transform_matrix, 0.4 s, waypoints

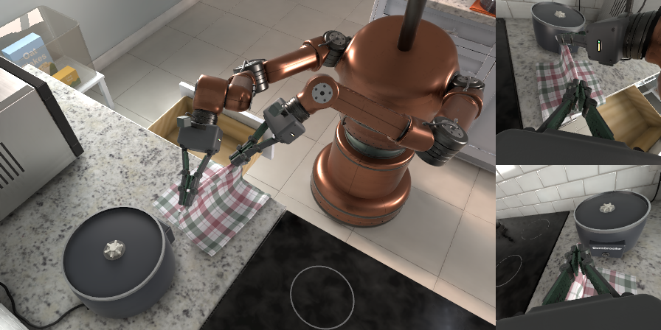R 1022 -215 1052, 81 29 -50, 34 -94 -1, 2. L 855 -182 1055, 66 -47 -59, -58 -82 0, 2. Camera 1342 188 1817, -50 -35 -79, -56 83 -1
right matrix: 0.477 0.336 0.812 1.022 0.165 -0.942 0.293 -0.215 0.863 -0.006 -0.505 1.052; gripper: 0.002
left matrix: 0.483 -0.576 0.659 0.855 -0.339 -0.817 -0.466 -0.182 0.807 0.002 -0.590 1.055; gripper: 0.002

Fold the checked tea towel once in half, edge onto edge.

right matrix: 0.366 0.365 0.856 1.027 0.137 -0.931 0.338 -0.130 0.920 -0.007 -0.391 1.119; gripper: 0.005
left matrix: 0.484 -0.571 0.663 0.859 -0.335 -0.821 -0.463 -0.096 0.809 0.002 -0.588 1.121; gripper: 0.005
